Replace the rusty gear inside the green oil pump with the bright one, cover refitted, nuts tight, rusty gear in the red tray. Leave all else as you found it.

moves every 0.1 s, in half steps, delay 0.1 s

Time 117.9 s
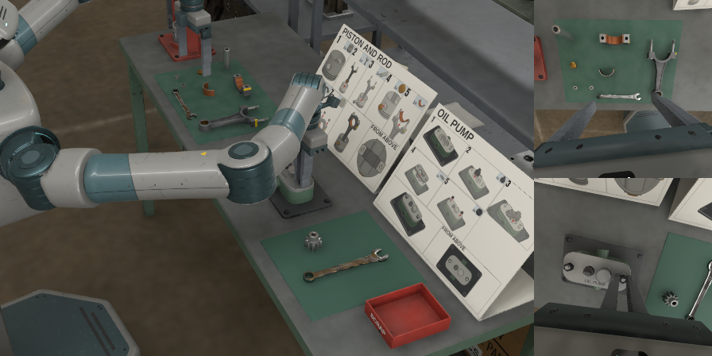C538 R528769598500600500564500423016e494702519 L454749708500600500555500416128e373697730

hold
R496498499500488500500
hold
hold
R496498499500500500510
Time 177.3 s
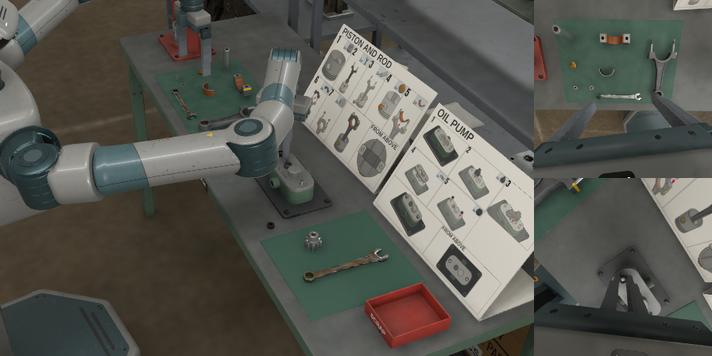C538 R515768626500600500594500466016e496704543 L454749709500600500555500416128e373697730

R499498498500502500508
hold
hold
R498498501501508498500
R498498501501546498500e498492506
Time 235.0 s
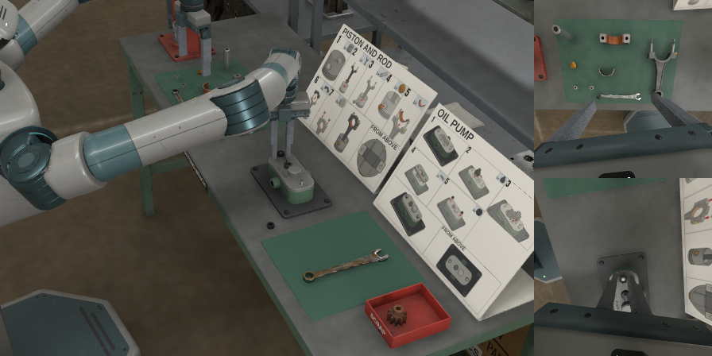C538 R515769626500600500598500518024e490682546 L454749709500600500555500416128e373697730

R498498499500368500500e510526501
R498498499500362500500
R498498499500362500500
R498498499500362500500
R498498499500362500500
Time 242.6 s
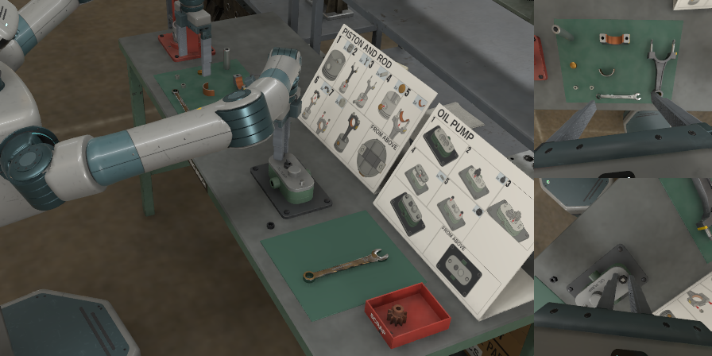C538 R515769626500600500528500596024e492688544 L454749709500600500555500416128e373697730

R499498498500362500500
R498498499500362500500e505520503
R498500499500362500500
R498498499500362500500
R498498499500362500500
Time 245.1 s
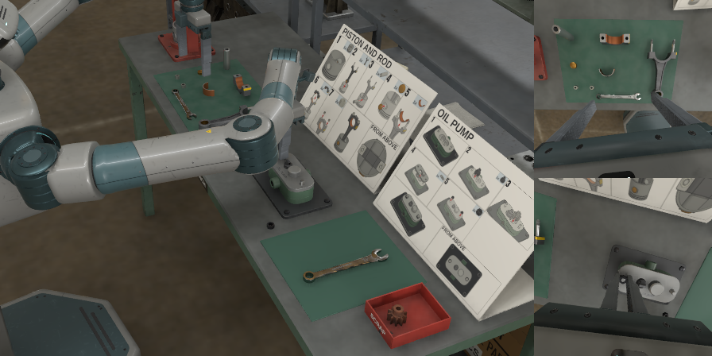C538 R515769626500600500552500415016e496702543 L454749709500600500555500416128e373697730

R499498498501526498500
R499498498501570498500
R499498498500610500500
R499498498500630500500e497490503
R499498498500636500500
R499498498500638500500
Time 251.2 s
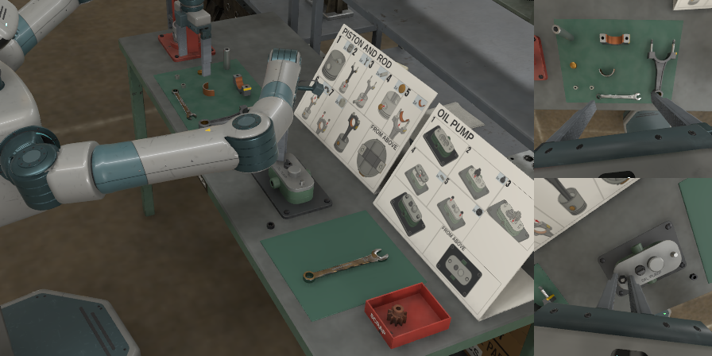C538 R515769626500600500491500400024e496701543 L454749708500600500555500416128e373697730

R498498499500392500500
R499498498500424500500
R498498499500458500500
hold
hold
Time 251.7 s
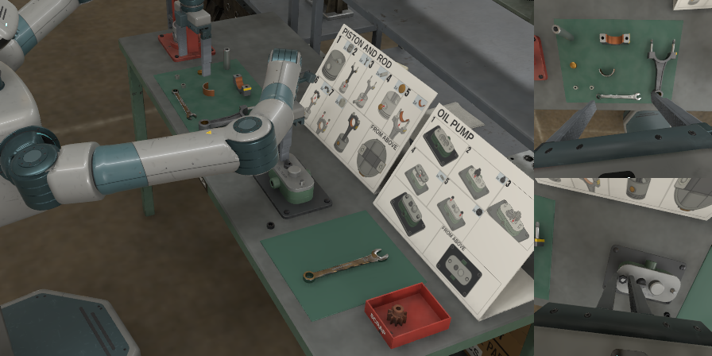C538 R515769626500600500551501414024e496702542 L454749708500600500555500416128e373697730

R498498499501500498476
hold
hold
hold
R499498498500524500500
R499498498500568500500
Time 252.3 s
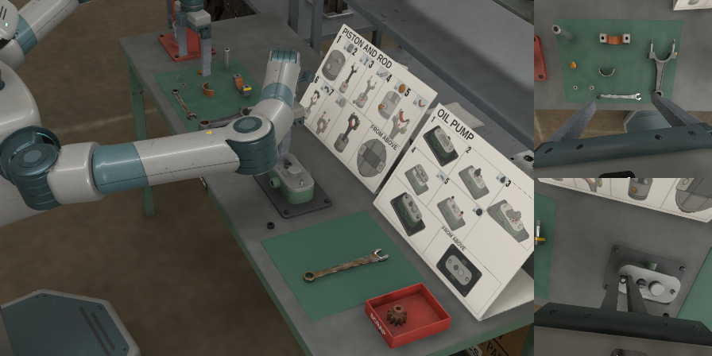C538 R515769626500600500552500415016e496702542 L454749709500600500555500416128e373697730

R499498498500610500500
R499498498500632500500e498488508
R499498498500638500500
R499498498500638500500
R499498498500638500500
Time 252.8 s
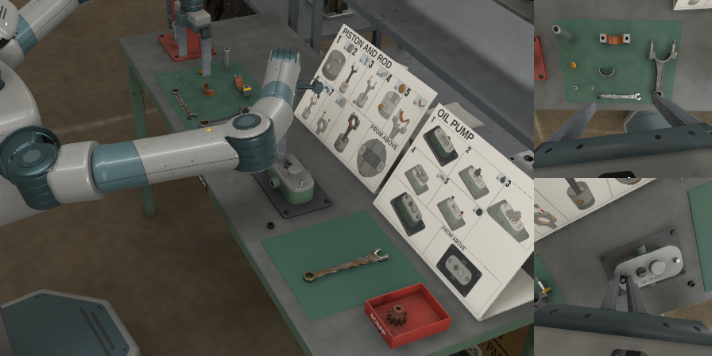C538 R515769626500600500481500402016e496700543 L454749709500600500555500416128e373697730

R499498498500638500500
R499498498500638500500e496486507
R499498498500638500500
R499498498500640500500
R499498498500640500500
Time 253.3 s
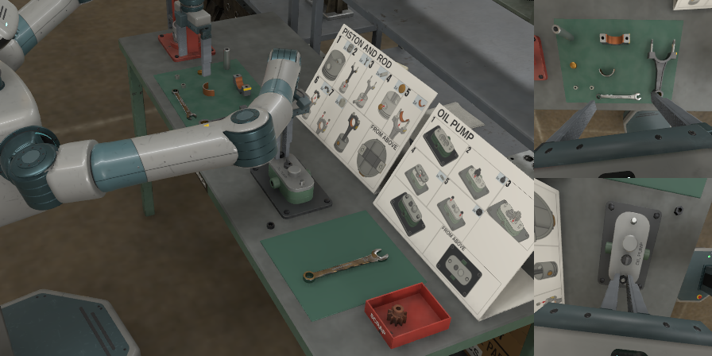C538 R515770626500600500406500466016e495698543 L454749709500600500555500416128e373697730

R499498498500640500500e496484507
R499498498500638500500
R499498498500638500500
R497498497500638500500
R497498497500638500500
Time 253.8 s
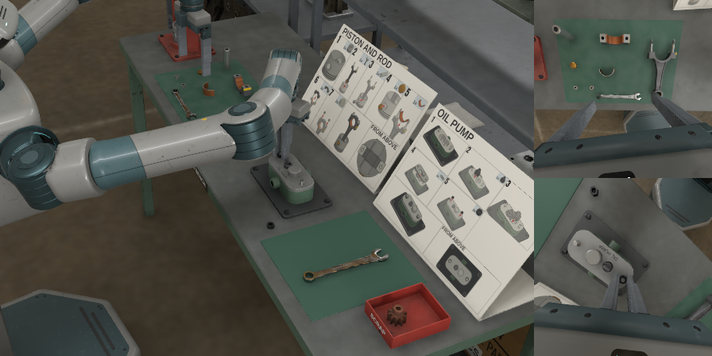C538 R515770626500600500431500572016e494694543 L454749709500600500555500416128e373697730

R497498497500638500500e494480509
R497498497500638500500
R497498497500638500500
R497498497500640500500
R497498497500640500500
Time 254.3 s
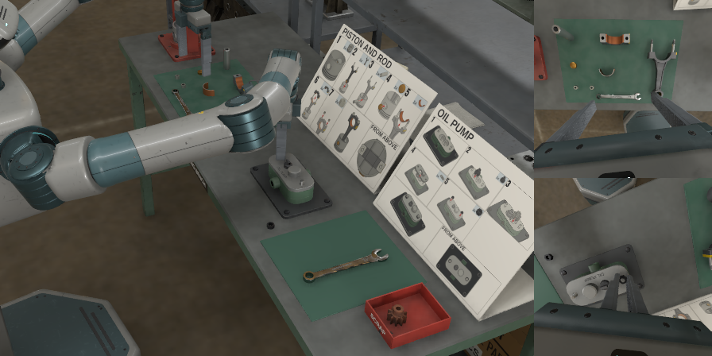C538 R515770626500600501517499599016e493690544 L454749709500600500555500416128e373697730

R499498498500638500500e492478516
R499498498500638500500
R499498498500628500500
R499498498500608500500
R499498498500576500500
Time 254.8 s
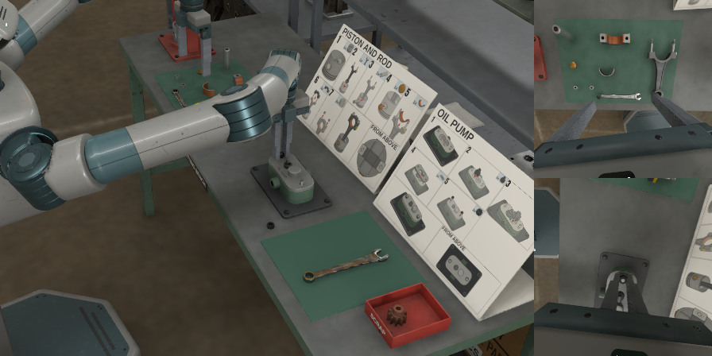C538 R515770626500600500596500528016e491684546 L454749709500600500555500416128e373697730

hold
R499498498500516500500
hold
hold
hold
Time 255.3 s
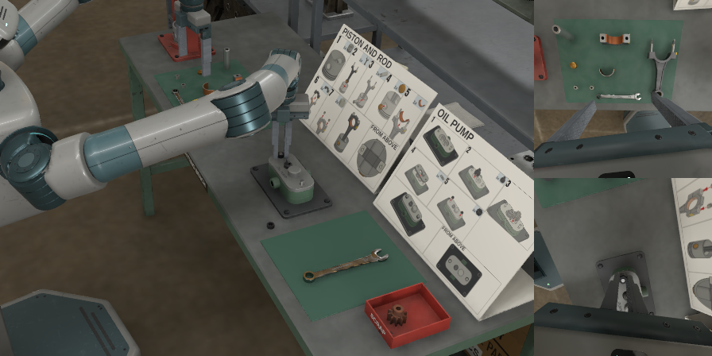C538 R515770626500600500600500503016e490683546 L454749709500600500555500416128e373697730

R499498498500500500510
R499498498500500500508
hold
hold
R498498499500474500500
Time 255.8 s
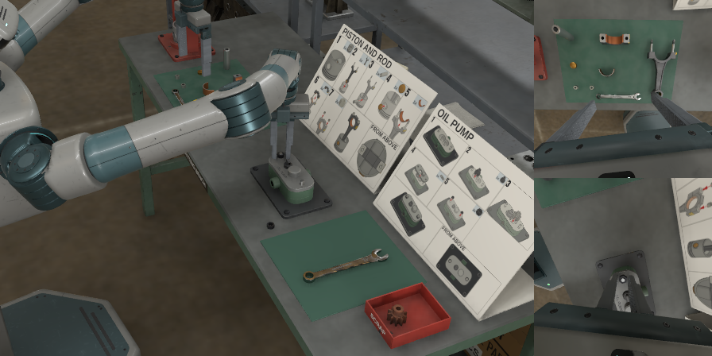C538 R515770626500600500600500502024e490683546 L454749708500600500555500416128e373697730

R498498499500430500500
R498498499500390500500
R498498499500370500500e508524500
R498498499500364500500
R496498499500362500500
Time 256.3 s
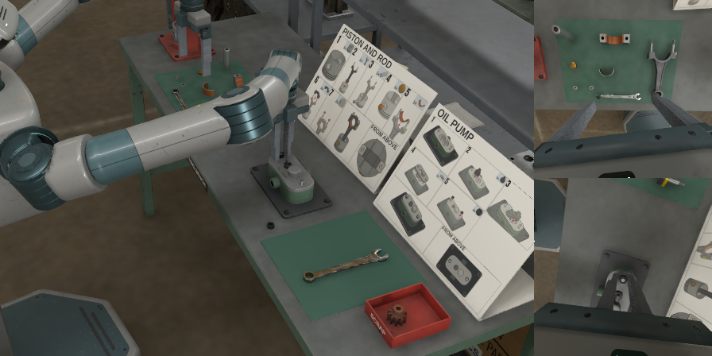C538 R515770626500600500579500561024e492686545 L454749708500600500555500416128e373697730

R498498499500362500500
R499498498500360500500
R499498498500362500500
R499498498501362498500e506520502
R498498499501362498500
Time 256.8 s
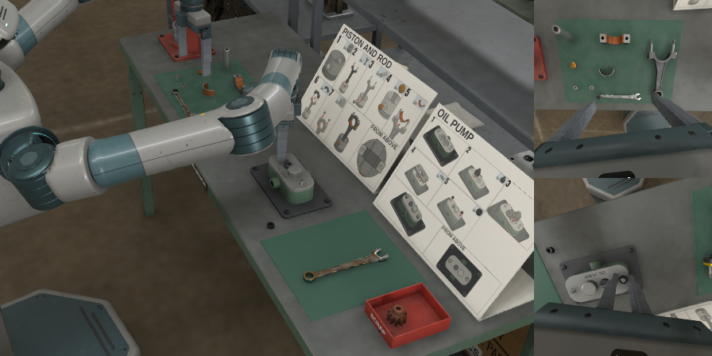C538 R515770626500600500477500597024e494692544 L454749708500600500555500416128e373697730

R498498499500360500500
R498498499500360500500
R498498499500362500500
R498498499500362500500e503516503
R499498498500362500500
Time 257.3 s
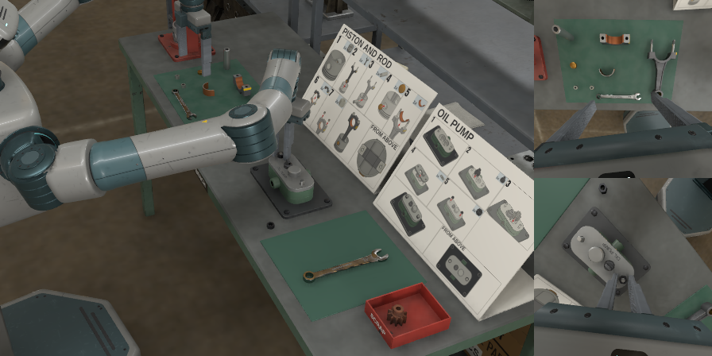C538 R515770626500600500408500539024e494696543 L454749709500600500555500416128e373697730

R498498499500362500500
R498498499500362500500
R498498499500362500500
R499498498500360500500e503514505
R499498498500360500500
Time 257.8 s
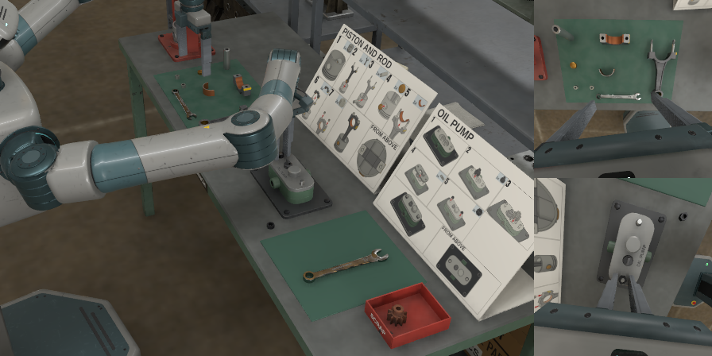C538 R515770626500600500420500440024e495699543 L454749708500600500555500416128e373697730

R498498499500362500500
R498498499498362499500
R498498499498362499500
R498500499500372500500e501510504
R498498499500392500500
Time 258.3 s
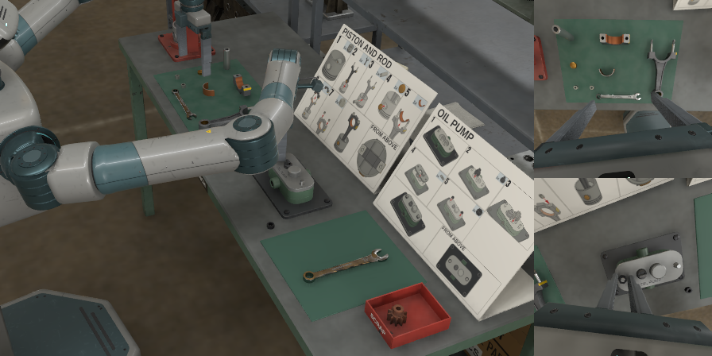C538 R515770626500600500511500401024e496702543 L454749708500600500555500416128e373697730

R499498498500424500500
R498498499500458500500
hold
hold
R499498498500500500476
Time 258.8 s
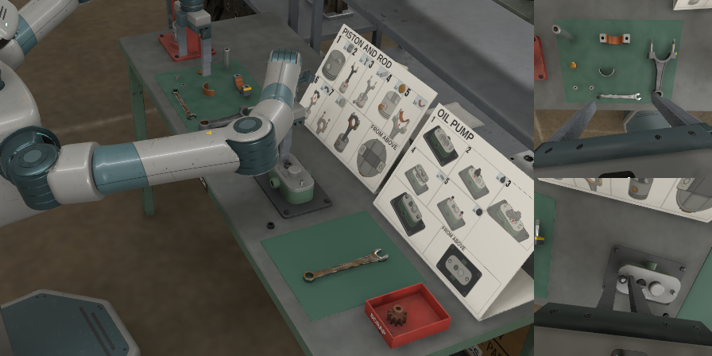C538 R515770626500600500552500415024e496703543 L454749708500600500555500416128e373697730

hold
hold
hold
R499498498501526498500
R499498498501570498500
R499498498500610500500
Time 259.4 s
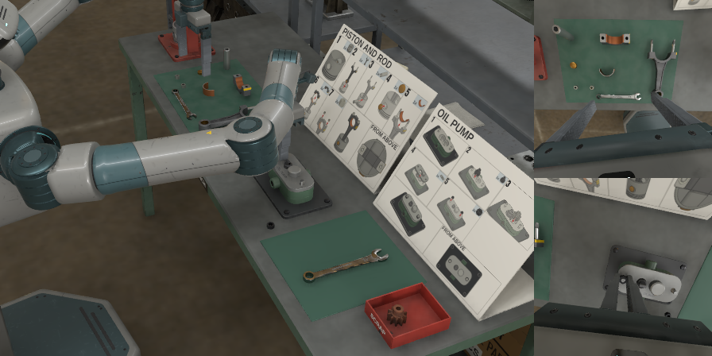C538 R515770626500600500539500408016e496702542 L454749709500600500555500416128e373697730

R499498498500630500500
R499498498500638500500e497486510
R499498498500640500500
R499498498500640500500
R499498498500640500500
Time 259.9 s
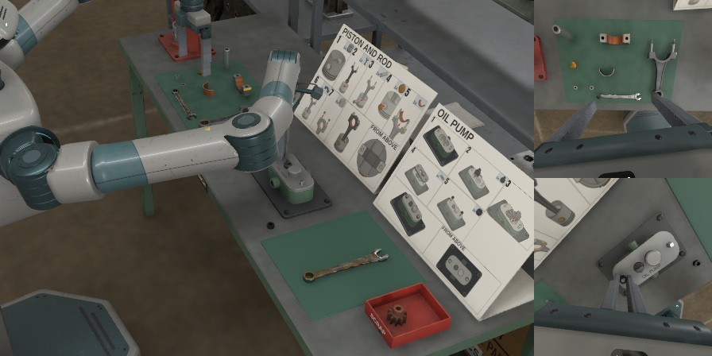C538 R515770626500600500452500412016e496700543 L454749709500600500555500416128e373697730

R499498498500640500500
R499498498500640500500e496484507
R499498498500640500500
R499498498500640500500
R499498498500640500500
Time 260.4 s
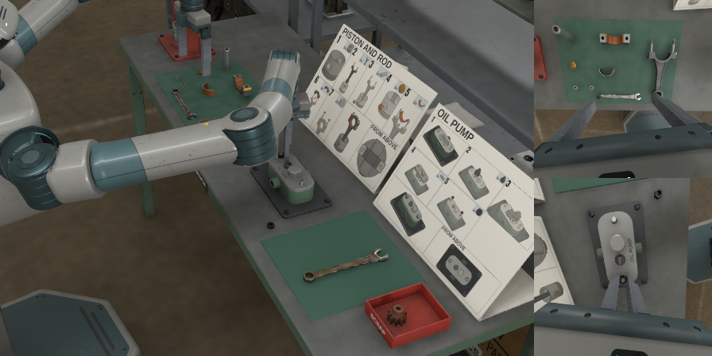C538 R515770626500600500400500507016e495697543 L454749709500600500555500416128e373697730

R499498498500640500500
R497498497500638500500e495484509
R497498497500640500500
R497498497500638500500
R497498497500640500500
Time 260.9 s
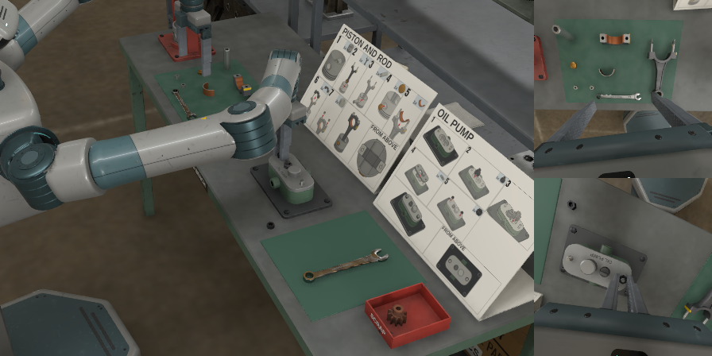C538 R515770626500600500456500590016e494693544 L454749709500600500555500416128e373697730

R497498497500640500500e494480509
R497498497500640500500
R497498497500632500500
R497498497500618500500
R497498497500602500500
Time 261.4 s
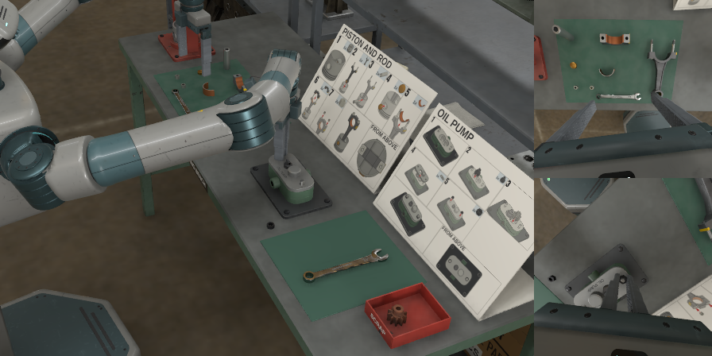C538 R515770626500600500545500590016e493689544 L454749709500600500555500416128e373697730

R499498498500586500500
R499498498500574500500
R499498498500566500500e495488511
R499498498500552500500
R499498498500534500500
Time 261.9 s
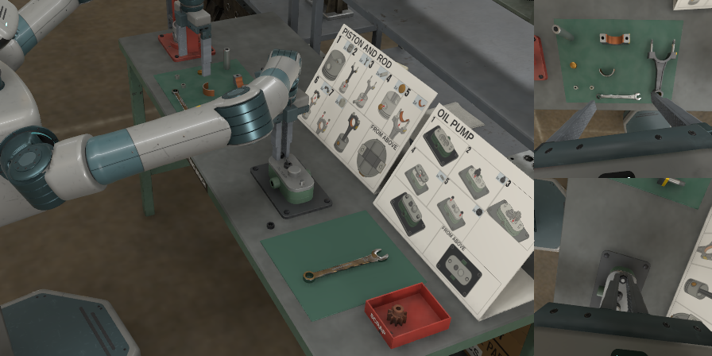C538 R515770626500600500587500549017e492687545 L454749709500600500555500416128e373697730

hold
hold
hold
R496498499500502500510
R496498499500502500509
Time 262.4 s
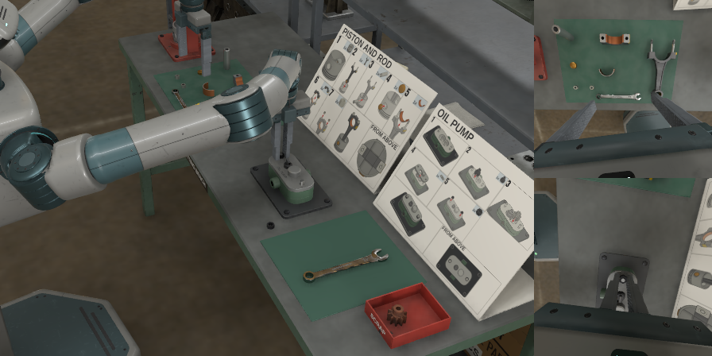C538 R515770626500600500591500540018e491685545 L454749708500600500555500416128e373697730

hold
hold
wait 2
R498486499
R498472499
R498452499
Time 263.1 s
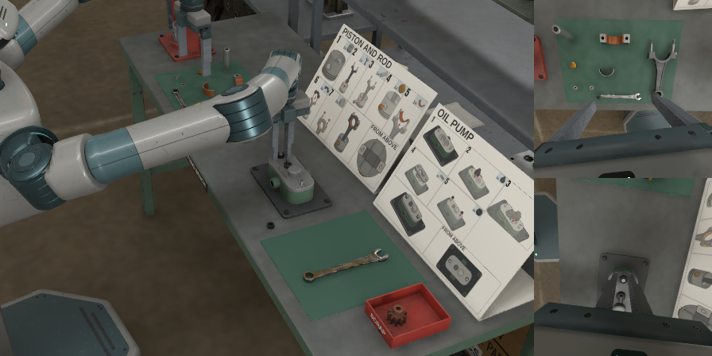C538 R515769626500600500592500540026e491685545 L454749708500600500555500416128e373697730

R499444498500496500500
R498454493500484500500
R497476487500466500500
R497494474500434500500
R495500464500402500508
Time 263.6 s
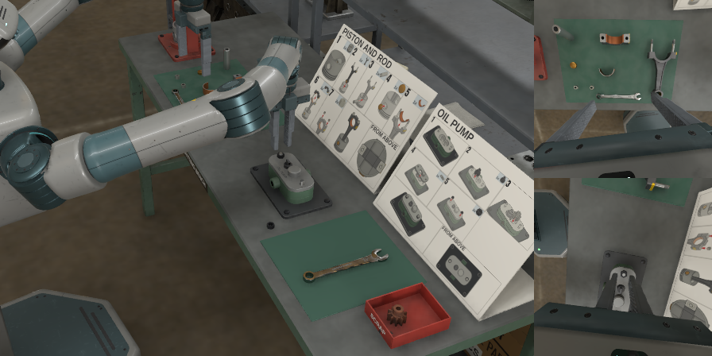C538 R515761625500600500588500547026e490682544 L454749709500600500555500416128e373697730

R493500455500380500500
R492502452500370500500e508522455
R492500450500366500500
R492500450500364500500
R492500452500362500500
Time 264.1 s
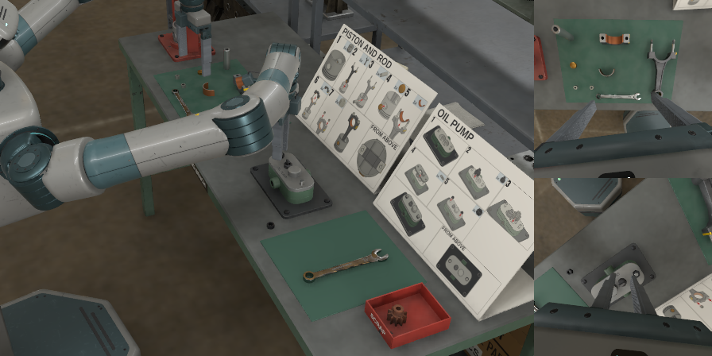C538 R514761616500600500523500597034e492686534 L454749708500600500555500416128e373697730

R492502452500362500500
R492502450498364499500e503522457
R492502450500364500500e501520457
R492502450500364500500e499518456
R492502452500364500500
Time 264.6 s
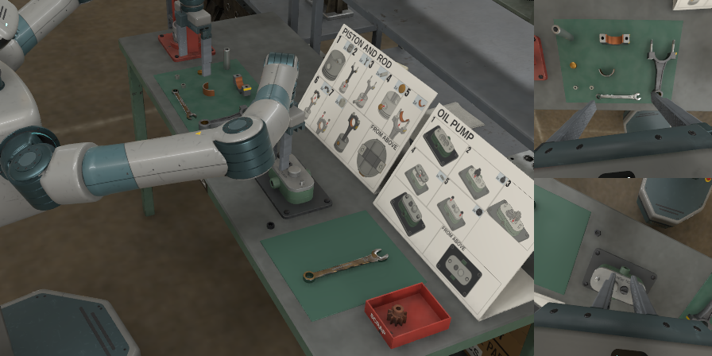C538 R513762605500600500421500562034e492692520 L454749708500600500555500416128e373697730

R492500452500364500500
R492502452498362499500
R492502450498362499500e496522460
R492504450498362499500e494520459
R492508452499364502500e494518461
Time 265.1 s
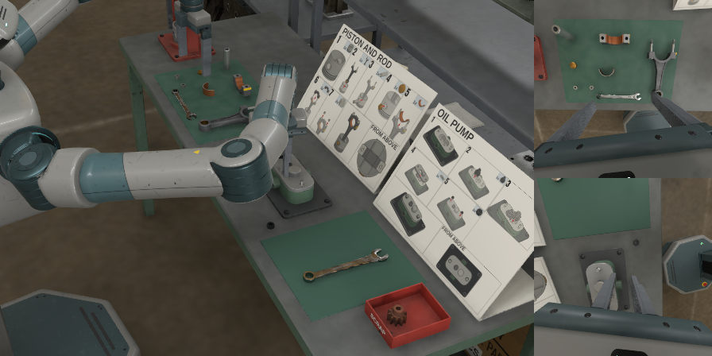C538 R512763594501600500407501464034e491697510 L454749708500600500555500416128e373697730

R492514452499364502500
R492520452498364499500
R492522452498364499500
R492524452500364500500e490528458
R492524450500364500500e489526458
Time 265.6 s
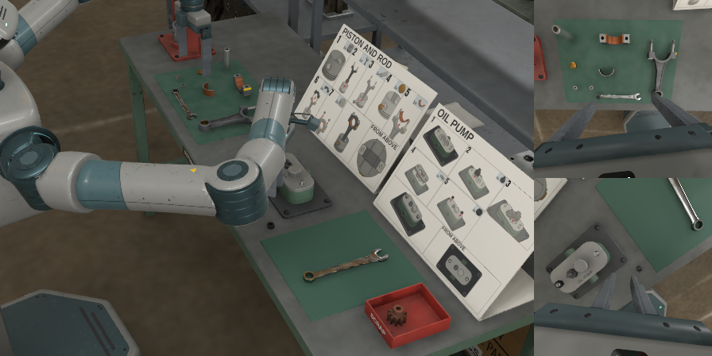C538 R510766585500600500472500404034e490701502 L454749708500600500555500416128e373697730

R492524452500366500500e488524460
R491522456498374499500e489522464
R493518465498400499500e492518475
R496512476498430499500e495510486
R497506487500462500500
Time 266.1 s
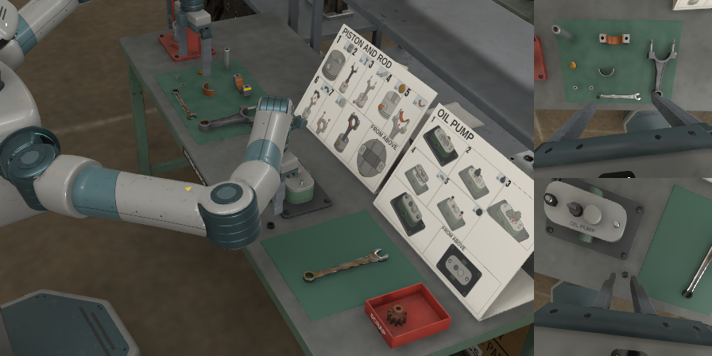C538 R509772575500600500562500422034e487706493 L454749708500600500555500416128e373697730

hold
hold
hold
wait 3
R495496503
hold
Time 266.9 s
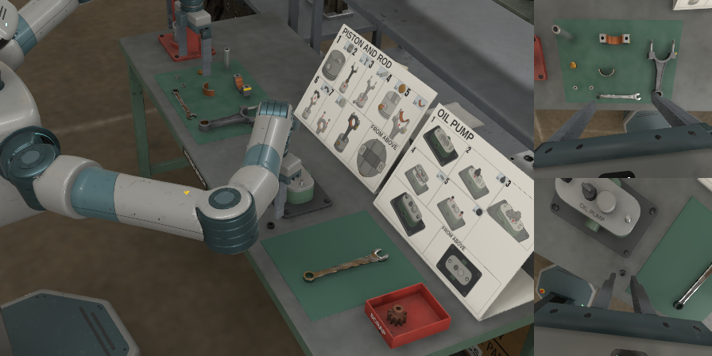C538 R509773574500600500574500433034e486707491 L454749708500600500555500416128e373697730

hold
R498498499
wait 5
R496516499
R496536499
R496550499
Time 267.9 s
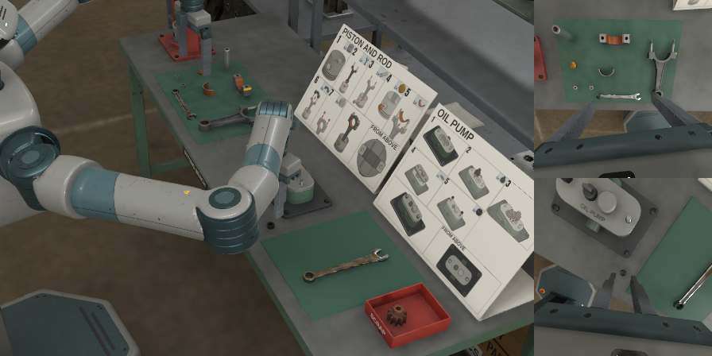C538 R509773574500600500574500433034e487707491 L454749708500600500555500416128e373697730

R498550499
R498542499
R498530499
R498516499
hold
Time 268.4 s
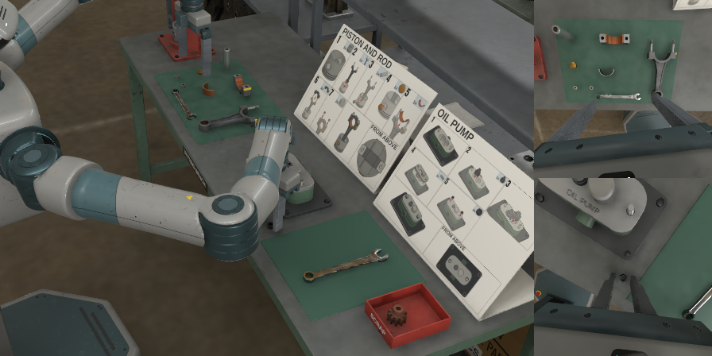C538 R509784574500600500574500433034e487712491 L454749708500600500555500416128e373697730

hold
hold
R498498501500500500466
hold
hold
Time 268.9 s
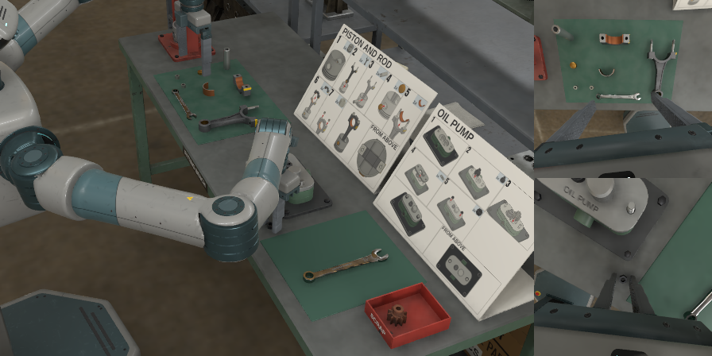C538 R509784574500600500574500433017e487712491 L454749708500600500555500416128e373697730

hold
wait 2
R498486499
R498474499
R498460501
R501452504
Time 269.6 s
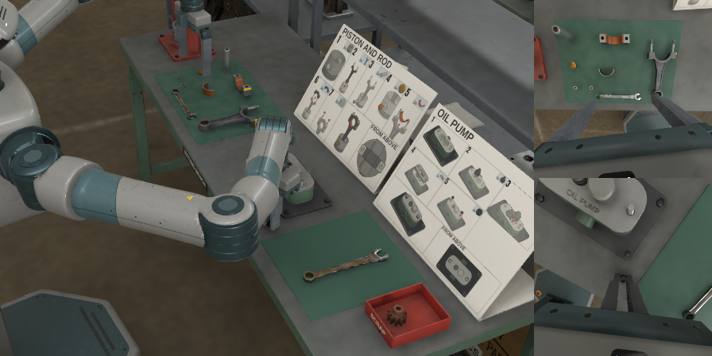C538 R509781574500600501574500433016e487711491 L454749708500600500555500416128e373697730

R510432517498498499500e508468525
R524414533e513458543
R542412559498496499500e523458570
R558428578500494500500e529464595
R568456593500494500500e532474612
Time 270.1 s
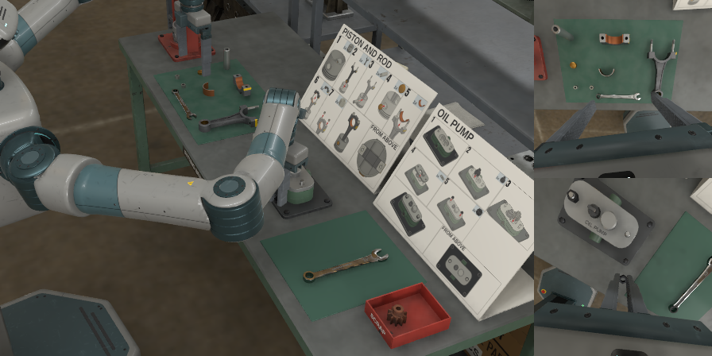C538 R515766582499600500576500435016e490703501 L454749708500600500555500416128e373697730

R572476596501494498500e529484615
R559492580e522492597
R543496557501496496500
R523498531
hold
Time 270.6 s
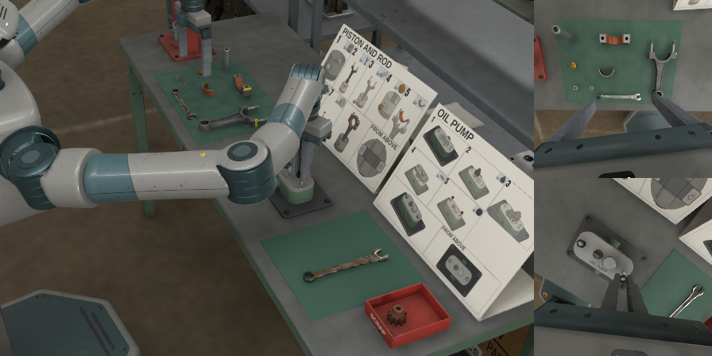C538 R527763598500600500578500437016e494700519 L454749708500600500555500416128e373697730

hold
hold
hold
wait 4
R499508498
R499516496
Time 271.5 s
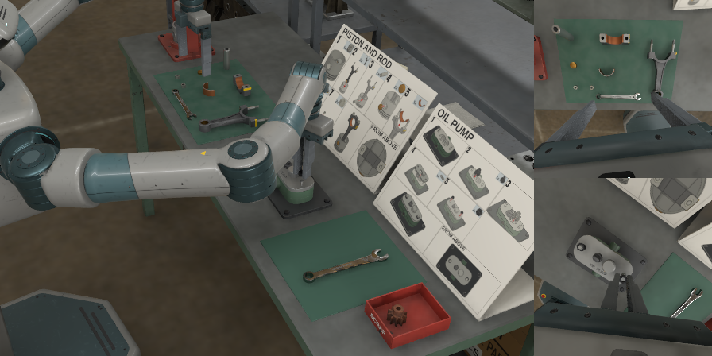C538 R528763598500600500578500437016e494701519 L454749708500600500555500416128e373697730

R499522496
R499520498
R498518499
R498516501
hold
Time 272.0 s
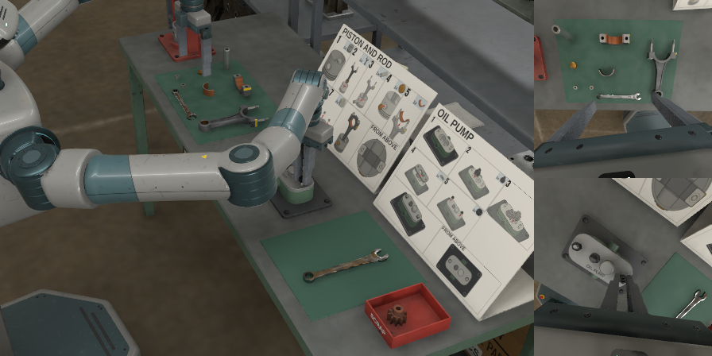C538 R528768598500600500578500437016e495703519 L454749708500600500555500416128e373697730

R498504499
hold
hold
R498500499500546500500
R498500499500592500500
R498502499500628500500e501494511
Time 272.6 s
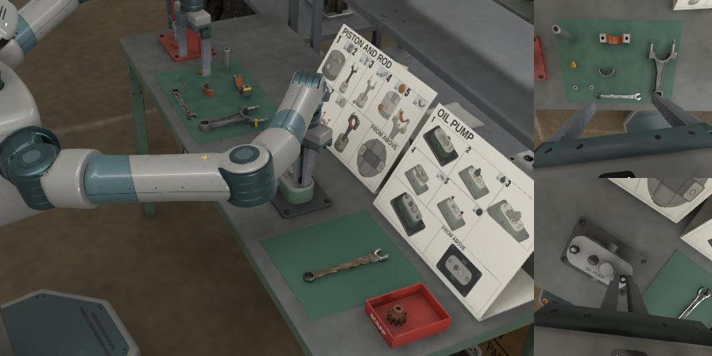C538 R528768598500600500569500428016e495703519 L454749708500600500555500416128e373697730

R498502499500636500500
R498502499500640500500
R498502499500640500500
R499502498500640500500e498488506
R499502498500640500500
